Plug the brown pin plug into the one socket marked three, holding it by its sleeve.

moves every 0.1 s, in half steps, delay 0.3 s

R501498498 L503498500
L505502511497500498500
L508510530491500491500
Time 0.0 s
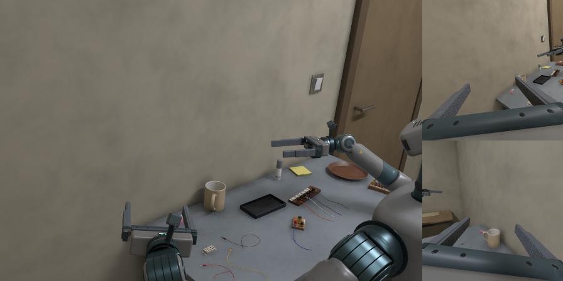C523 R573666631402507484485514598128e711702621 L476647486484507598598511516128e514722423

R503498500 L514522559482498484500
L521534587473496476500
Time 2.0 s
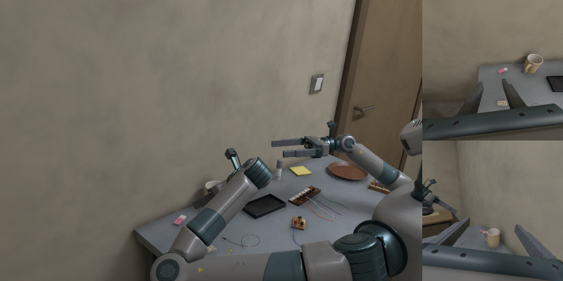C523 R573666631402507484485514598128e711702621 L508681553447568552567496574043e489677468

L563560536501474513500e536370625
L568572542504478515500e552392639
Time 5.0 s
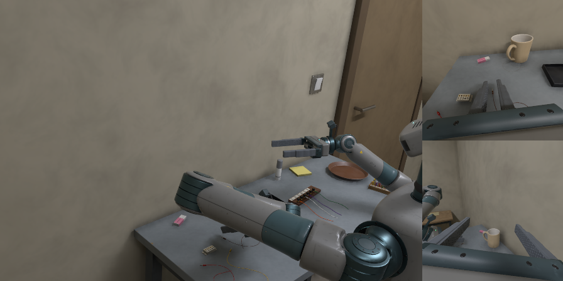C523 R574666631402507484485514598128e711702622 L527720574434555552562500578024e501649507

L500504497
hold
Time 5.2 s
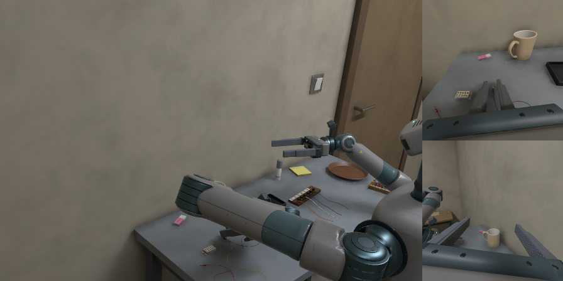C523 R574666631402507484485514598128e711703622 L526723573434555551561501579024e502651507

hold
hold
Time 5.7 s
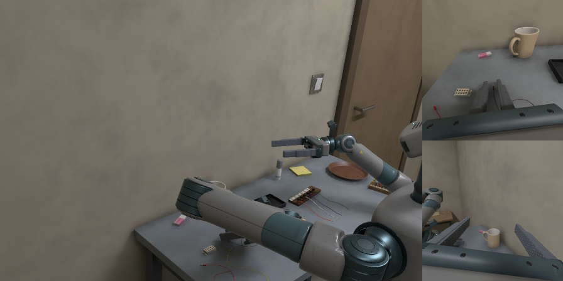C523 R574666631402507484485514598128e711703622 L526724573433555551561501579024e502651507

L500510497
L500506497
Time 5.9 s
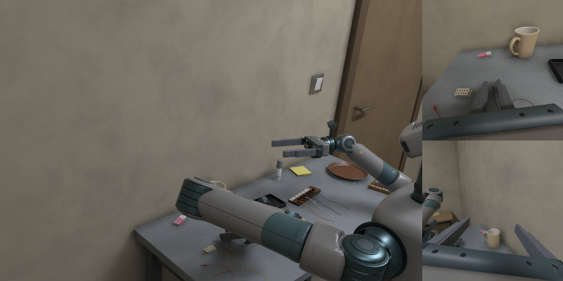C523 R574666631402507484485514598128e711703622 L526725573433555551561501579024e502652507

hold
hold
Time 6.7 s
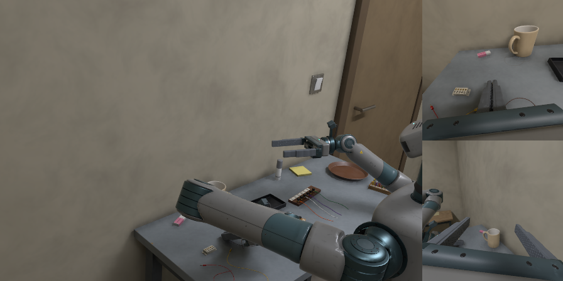C523 R574666631402507484485514598128e711703622 L526726573434554552561500579003e502653507

L496488495497500498500
L496476492493500493500
L491462489483502483500
L491456486476502472500e473426441
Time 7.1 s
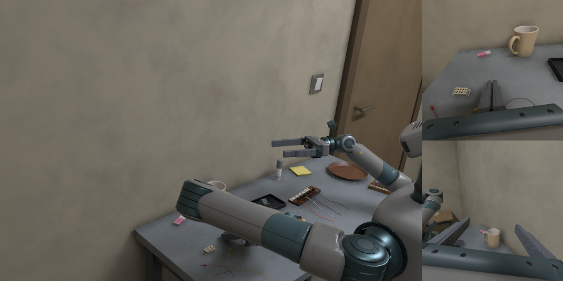C523 R574666631402507484485514598128e711703622 L526726573434554552561500579003e501653507

L487458481470504466500
L488464479468504462500
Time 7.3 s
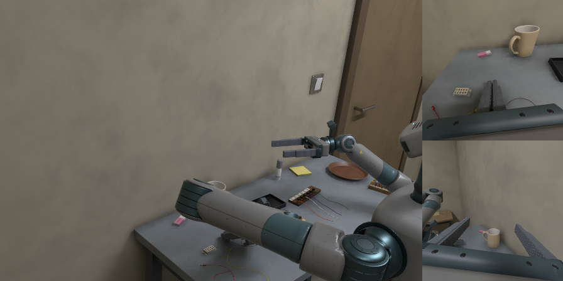C523 R573666631402507483485514598128e711703622 L526724573435557550561501579003e500650505

L486470478467504461500
L486474478467504461500
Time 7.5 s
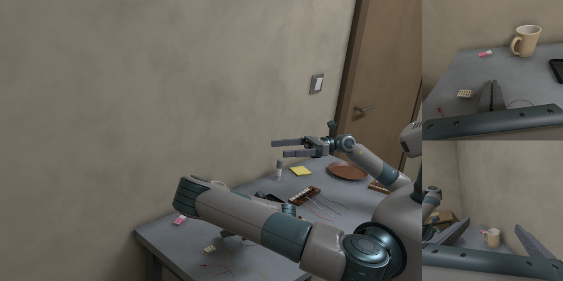C523 R574666631402507483485514598128e711703622 L525721572439565546562502579003e498643499

L484478478467504461500
L484482478467504461500e486470448
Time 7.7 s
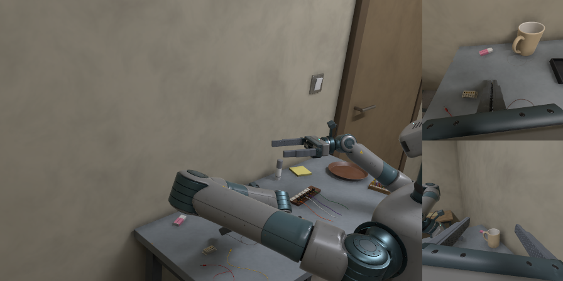C523 R574666631402507483485514598128e711703622 L524719570447574540563503578003e496638493

L484484478467504461500
L484486478468504459500
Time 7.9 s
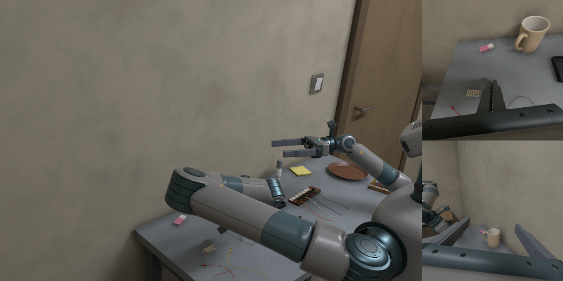C523 R574666631402507484485514598128e711703622 L522717569455583533564504577003e494635488

L486488478468504459500
L485490477468504462500
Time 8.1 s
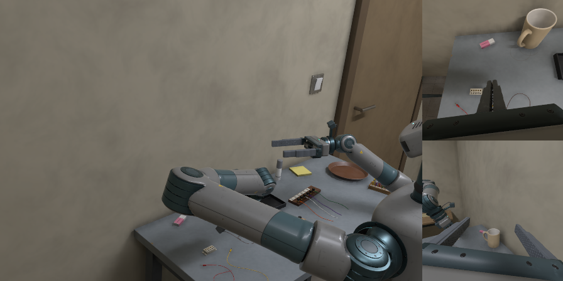C523 R574666631402507484485514598128e711703622 L521716567465590525565504576003e493633485

L485494477468504462500
L485496477467504461500
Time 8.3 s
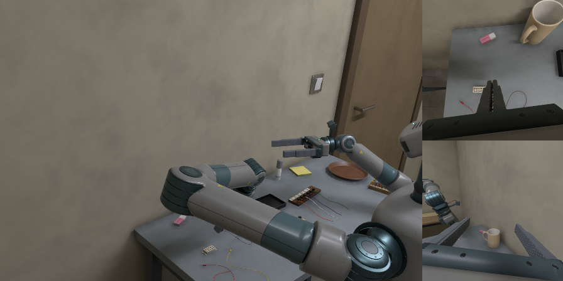C523 R574666631402507484485514598128e711703622 L520715565475595517566504575003e493633483

L484498478467504461500
L484500478465504463500
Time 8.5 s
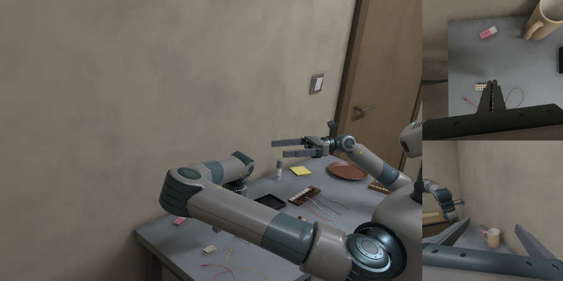C523 R573666631402507484485514598128e711703622 L518714564486599509568503574003e492633482

L484502478465504463500
L486504478465504463500
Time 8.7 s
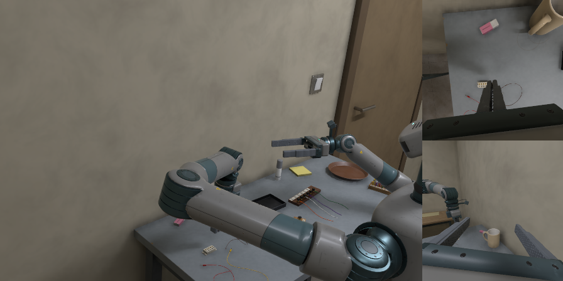C523 R574666631402507484485514598128e711703622 L517714562496600499569503573003e492635483

L485506479467504464500
L485510479467504464500
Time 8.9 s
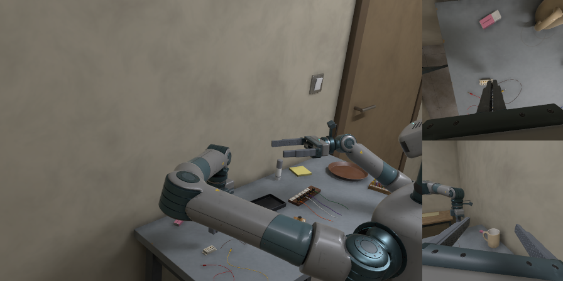C523 R573666631402507484485514598128e711703622 L516714561507599490570503572003e493637485

L489512482470504466500
L490514483474504471500
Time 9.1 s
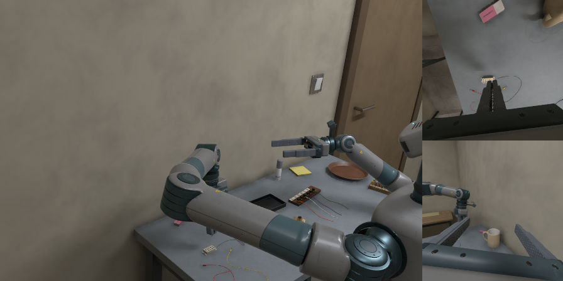C523 R573666631402507484485514598128e711703622 L514715559517597480571502571003e493640489

L494512488481502479500
L494512491486502485500
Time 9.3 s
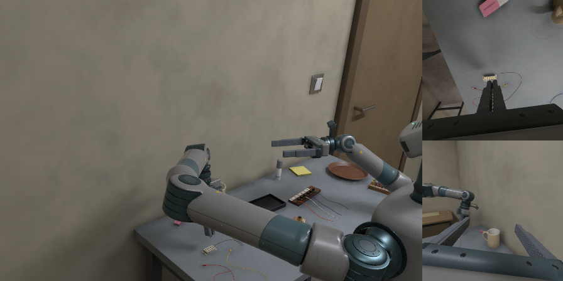C523 R573666631402507484485514598128e711703622 L513716558526592472572501570003e495644493

L497508493
L499508494
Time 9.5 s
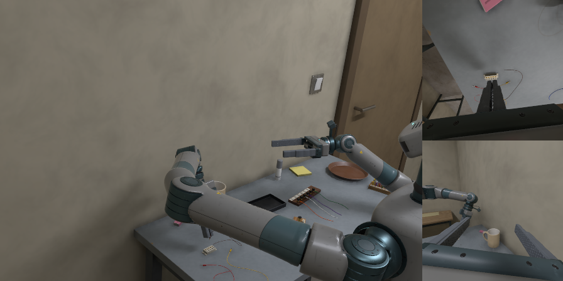C523 R573666631402507484485514598128e711703622 L512717557533587465572500569003e496647496

hold
hold
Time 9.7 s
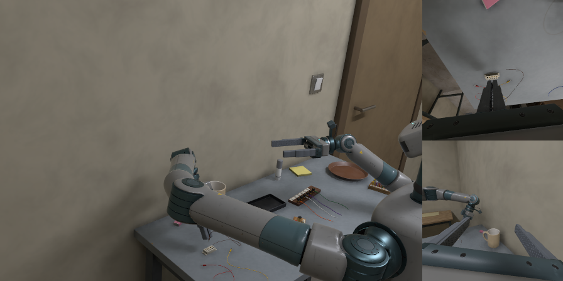C523 R574666631402507484485514598128e711703622 L512718556537585462573500569003e497649498

hold
hold
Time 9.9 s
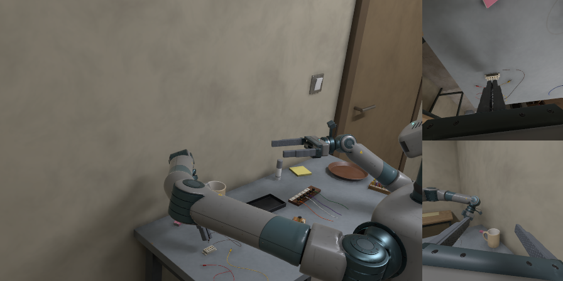C523 R574666631402507484485514598128e711703622 L512718556537584461573500569003e497649498

L501506498
L503514500
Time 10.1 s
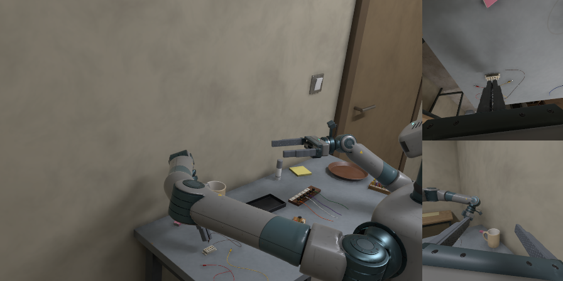C523 R574666631402507484485514598128e711703622 L512719556537584461573500569003e497649498

L503518500
L501518498
L501514498
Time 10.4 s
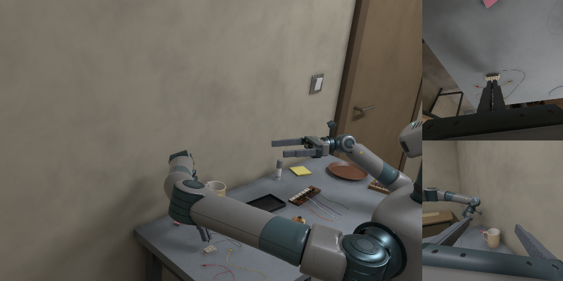C523 R574666631402507484485514598128e711703622 L512720556537584461573500569003e497650498

L501512498
L501508498
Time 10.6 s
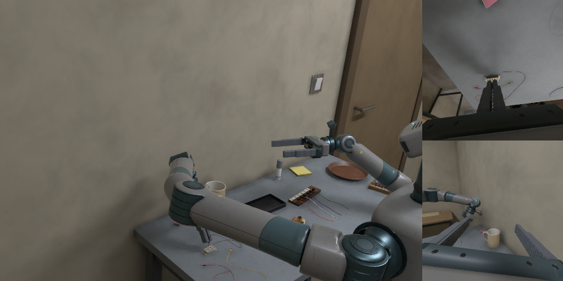C523 R574666631402507484485514598128e711703622 L512721556537584461573500569003e497650499

L500506497
L500504497
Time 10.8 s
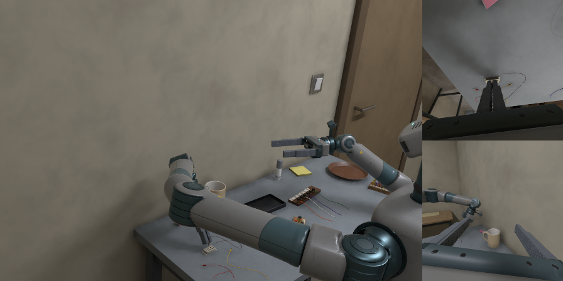C523 R574666631402507484485514598128e711703622 L512722556537584461573500569003e497651499

L500504497
L501506498
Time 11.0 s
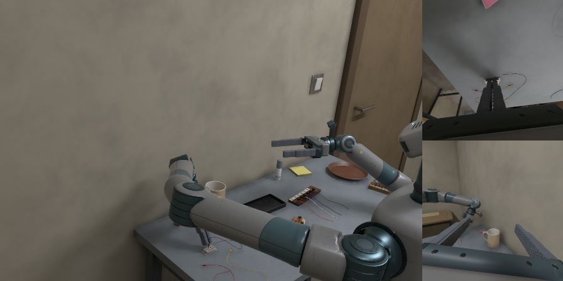C523 R574666631402507484485514598128e711703622 L512723556537584461573500569003e497651499

L501508498
L501510498
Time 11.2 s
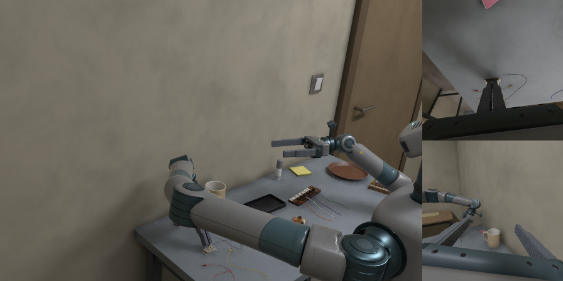C523 R574666631402507484485514598128e711703622 L512723556537584461573500569003e497652499

L501514498
L501518498
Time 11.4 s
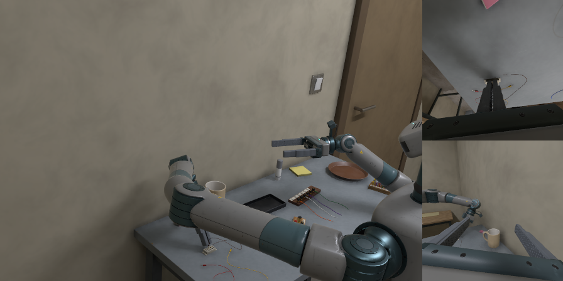C523 R574666631402507484485514598128e711703622 L512723556538584460573500569003e497652499

L501522498
L500524497
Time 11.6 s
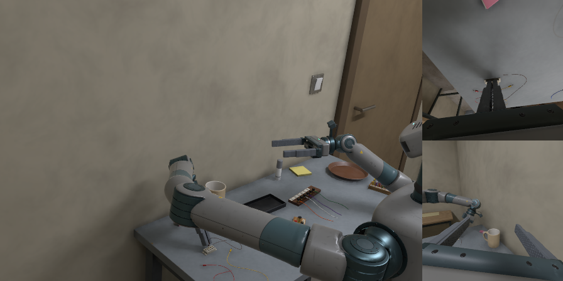C523 R574666631402507484485514598128e711703622 L512723556538584460573500569003e497652500

L500526497
hold
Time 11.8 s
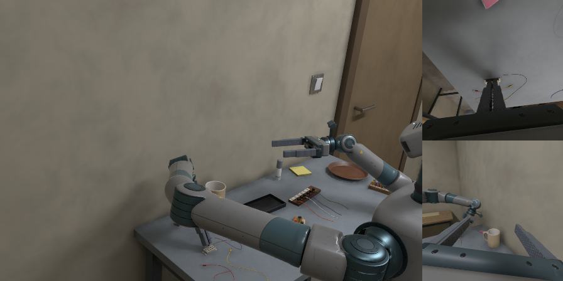C523 R574666631402507484485514598128e711703622 L512723556538583460573500569003e497652500

L502524497
hold
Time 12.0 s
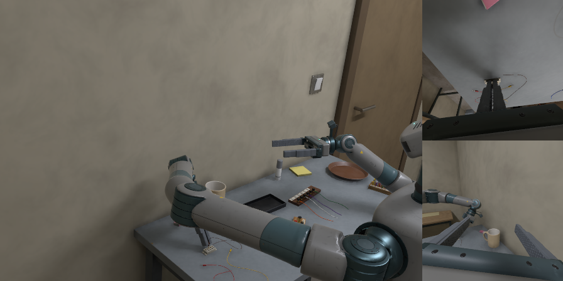C523 R574666631402507484485514598128e711703622 L512724556538583460573500569004e498653500

L502520497
hold
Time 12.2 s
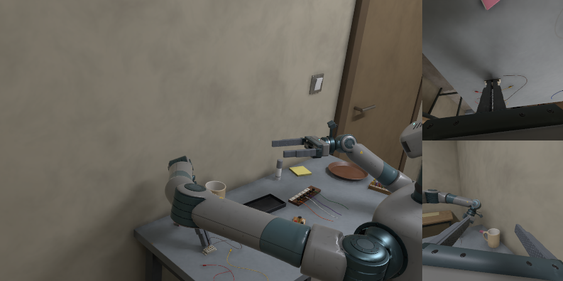C523 R574666631402507484485514598128e711703622 L512724556538583460573500569004e498653500

hold
L502512497
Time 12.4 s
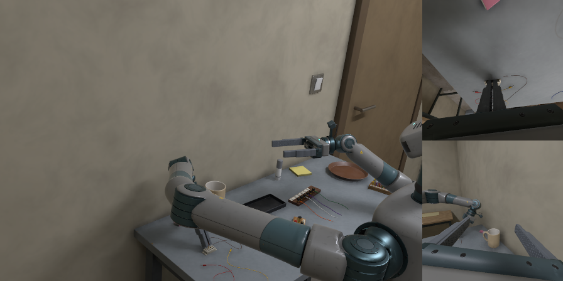C523 R574666631402507484485514598128e711703622 L512724556538583460573500569004e498653500

L502506497
L502498497
L502490497
L502488497505500504500
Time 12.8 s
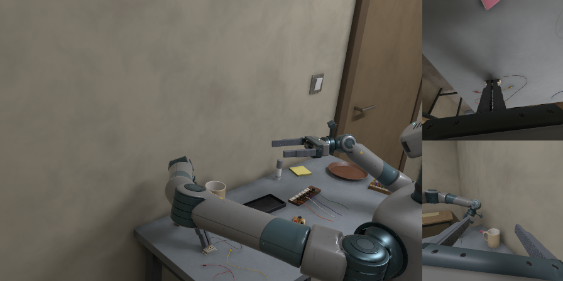C523 R574666631402507484485514598128e711703622 L512724556538583460573500569004e497653500

L502486497505500504500
L502490497505500504500
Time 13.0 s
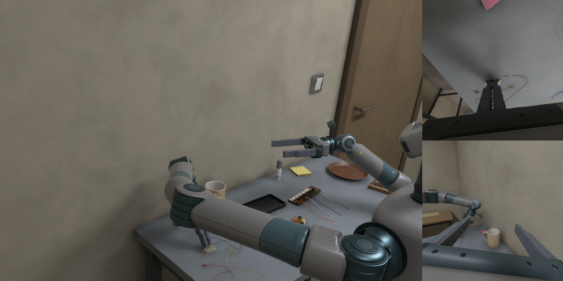C523 R573666631402507484485514598128e711703622 L512724556537584460573500569004e497652499

L502496497505500504500
hold
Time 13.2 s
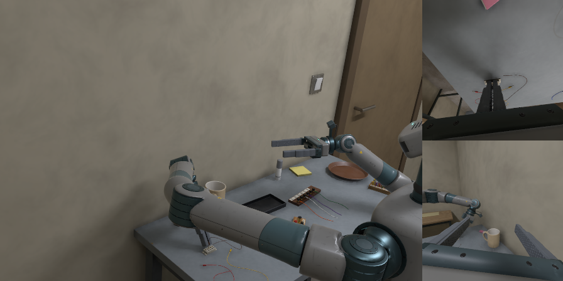C523 R573666631402507484485514598128e711703622 L512723556536585461573500569004e497651498

L501504498
Le504496505
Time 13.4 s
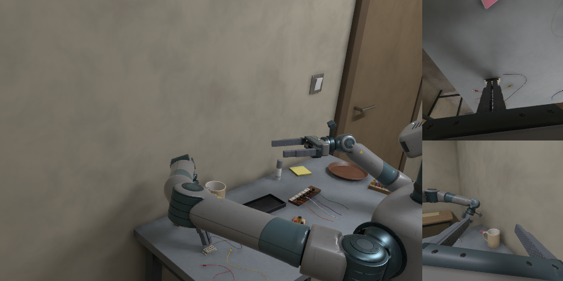C523 R574666631402507484485514598128e711703622 L512723556536586462573500569004e496651497

hold
hold
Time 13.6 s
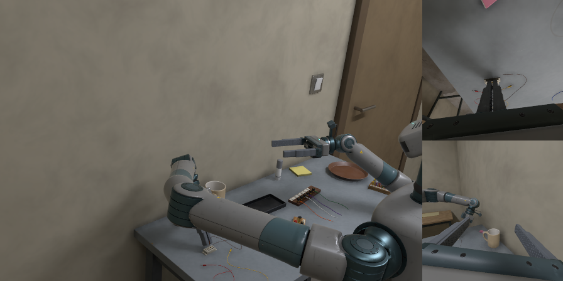C523 R574666631402507484485514598128e711703622 L512723556535586463573500569004e496651497

hold
hold
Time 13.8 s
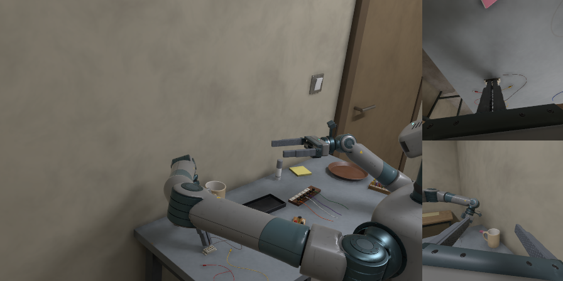C523 R573666631402507484485514598128e711703622 L512724556535586463573500569004e496650497

L501500496
hold
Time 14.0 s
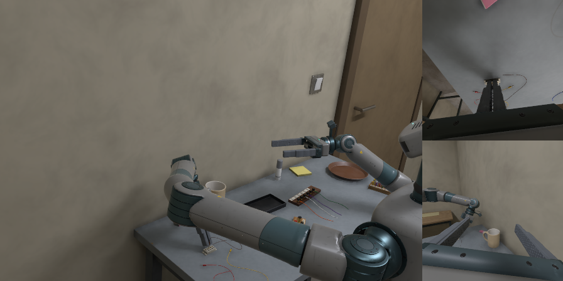C523 R573666631402507483485514598128e711703622 L512724556535586463573500569004e496650497

L501502496
L501502496
L500504497
L500504497
L500506497
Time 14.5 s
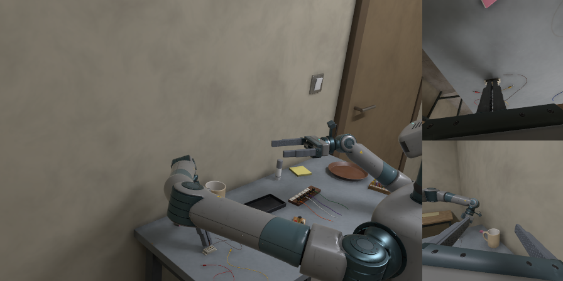C523 R574666631402507483485514598128e711703622 L512724556535586463573500569004e496650497

L500506497
L500508497
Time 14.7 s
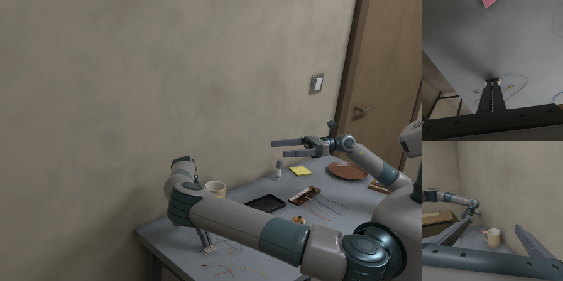C523 R574666631402507484485514598128e711703622 L512724556535586463573500569004e496650497

L500508497
L500508497
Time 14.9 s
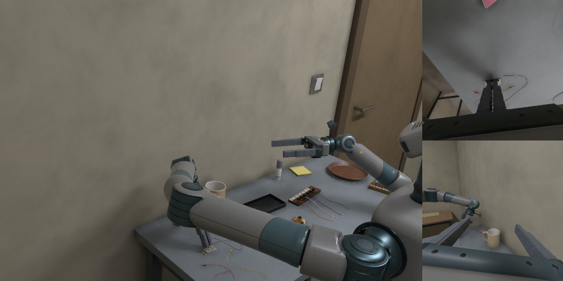C523 R574666631402507484485514598128e711703622 L512725556535586463573500569004e496650497

L500510497
hold
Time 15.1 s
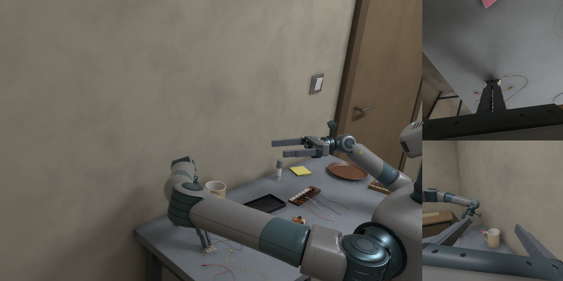C523 R574666631402507484485514598128e711703622 L512725556535586463573500569004e496651497

hold
hold
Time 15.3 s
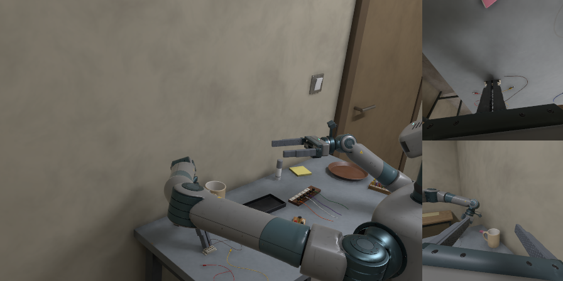C523 R574666631402507484485514598128e711703622 L512725556535586463573500568004e496651497

hold
L500502497502500501511
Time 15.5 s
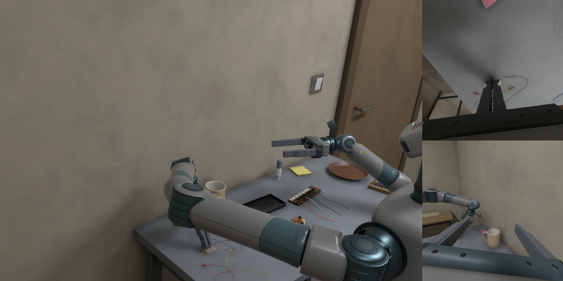C523 R574666631402507484485514598128e711703622 L512726556535586463573500568004e496651498

L500500497
L499498494
hold
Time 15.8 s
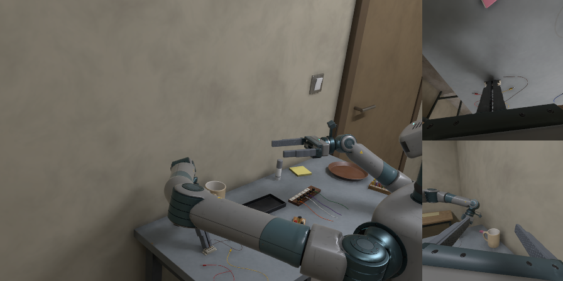C523 R574666631402507484485514598128e711703622 L512726556535586463573500568004e496651498

L501494496
L501492496
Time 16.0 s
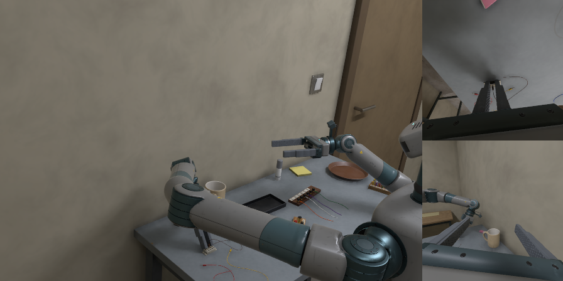C523 R574666631402507484485514598128e711703622 L512726556535586463573500568014e496651497

L501490498
L501492498
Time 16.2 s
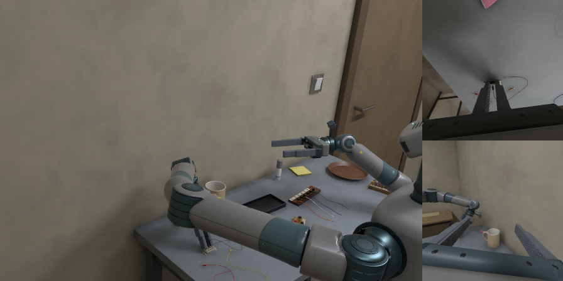C523 R574666631402507484485514598128e711703622 L512726556535586463573500568014e496651497

hold
hold
